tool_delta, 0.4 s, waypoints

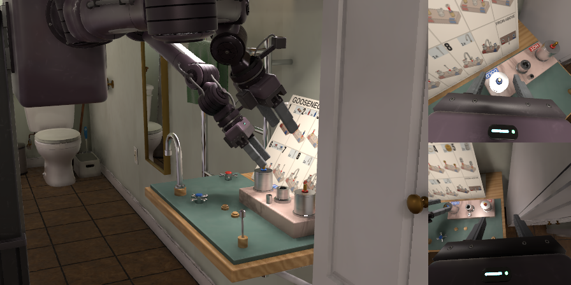R 139 224 1100, 54 81 25, 43 0 -90, 61. L 129 384 1400, 64 76 -15, -23 0 -97, 61. Base. Camera 522, 0 23 97, 100 1 0

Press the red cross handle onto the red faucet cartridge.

R409536554495498508500 L472444472518495476494 B500500500
